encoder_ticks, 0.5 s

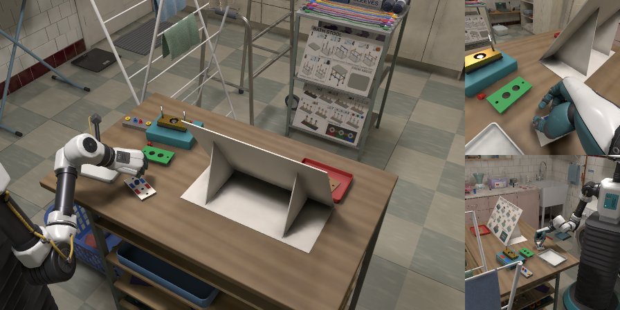R joints -7 18 122 -22 -86 99, 401 -390 55, 50 3 -86, 9 -100 2, 7, tips 15 31 123, 16 62 124, 6 43 73, -10 40 65, -22 39 59. Torso joints 360. Base. Camera -612 -786 993, 76 7 -65, 9 -100 -1
1967,2249,3433,1801,1073,3169,7,15,31,123,16,62,124,6,43,73,-10,40,65,-22,39,59,360,0,0,2048

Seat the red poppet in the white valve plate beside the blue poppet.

2228,2152,3208,1721,963,3063,11,15,28,124,15,66,125,7,43,73,-10,40,65,-21,40,59,360,0,0,2048
